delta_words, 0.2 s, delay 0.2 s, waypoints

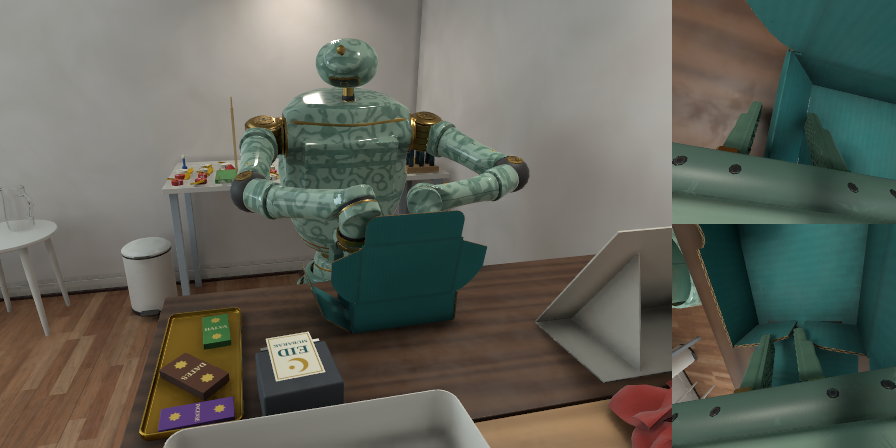R 25 450 846, -7 96 29, 31 29 -90, 23. L 230 478 874, 12 85 -51, -97 0 -23, 48. Base. Camera 518, 0 34 94, 100 0 0

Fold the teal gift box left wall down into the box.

R left 2 down 13 near 1 tipaway 0 open 2 L right 7 down 15 near 6 tipnear 3 tipright 1 close 40 B500500500
